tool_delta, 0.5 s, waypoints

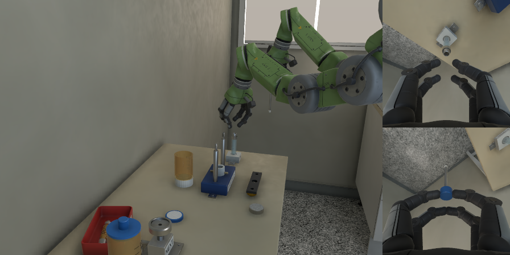R 303 268 1385, -20 94 28, -82 0 -57, 17, tips 18 -16 131, 18 17 131, -18 5 130, -18 -6 130. L 148 375 1215, -13 94 31, -92 0 -39, 22, tips 19 19 147, 18 -19 147, -18 -19 147, -18 18 147. Base. Camera 519, 0 31 95, 100 0 0

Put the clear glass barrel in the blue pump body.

R501500501500500500485t500514491i501477484m500479485r500520485 L512501530500500500502t500501501m500499500r500501501 B500500500
